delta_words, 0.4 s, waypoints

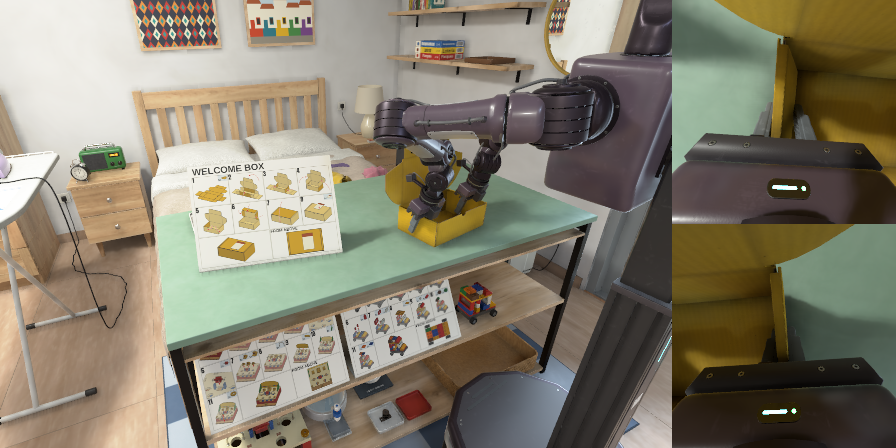R 433 587 1247, -22 93 29, 81 0 59, 10. L 249 580 1107, -20 93 31, 81 -2 59, 27. Base. Camera 613, -1 45 89, 100 2 0

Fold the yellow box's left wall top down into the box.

R right 2 down 4 tipaway 1 close 2 L left 6 up 1 near 2 tipnear 1 tipleft 1 close 13 B500500500
